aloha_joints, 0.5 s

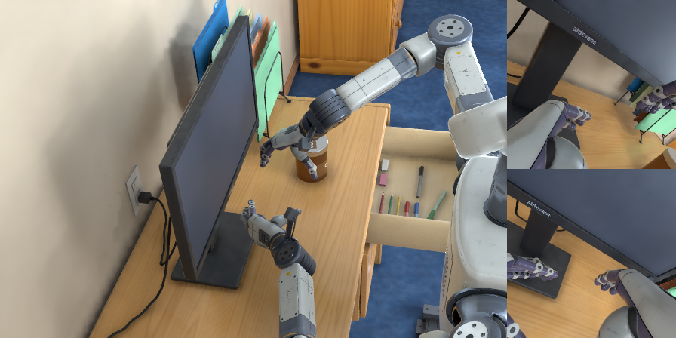R joints -47 108 42 123 62 -61 69, 508 -346 339, 0 0 -100, 98 -20 0, 96, tips 15 -19 119, 21 113 120, 4 113 122, -13 114 117, -28 112 97. L joints 54 3 -83 81 -6 -26 142, 535 -280 264, -3 -95 -31, -100 4 0, 96, tips 15 12 123, 21 -106 124, 4 -106 125, -13 -107 122, -28 -104 102. Torso joints 602. Base. Camera 192 843 1429, 24 -71 -66, -96 -25 -8
[0.942, 0.047, -1.454, 1.411, -0.102, -0.450, 2.471, 1.00, 0.015, 0.012, 0.123, 0.021, -0.106, 0.124, 0.004, -0.106, 0.125, -0.013, -0.107, 0.122, -0.028, -0.104, 0.102, -0.826, 1.877, 0.740, 2.141, 1.081, -1.062, 1.200, 1.00, 0.015, -0.019, 0.119, 0.021, 0.113, 0.120, 0.004, 0.113, 0.122, -0.013, 0.114, 0.117, -0.028, 0.112, 0.097, 0.602, 0.000, 0.000, 0.000]

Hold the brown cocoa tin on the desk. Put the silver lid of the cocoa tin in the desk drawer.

[0.945, 0.033, -1.457, 1.397, -0.100, -0.459, 2.468, 1.00, 0.015, 0.012, 0.123, 0.021, -0.106, 0.124, 0.004, -0.106, 0.125, -0.013, -0.107, 0.122, -0.028, -0.104, 0.102, -0.825, 1.857, 0.736, 2.135, 1.081, -1.054, 1.179, 1.00, 0.015, -0.019, 0.119, 0.021, 0.113, 0.120, 0.004, 0.113, 0.122, -0.013, 0.113, 0.117, -0.028, 0.112, 0.097, 0.602, 0.000, -0.018, -0.022]
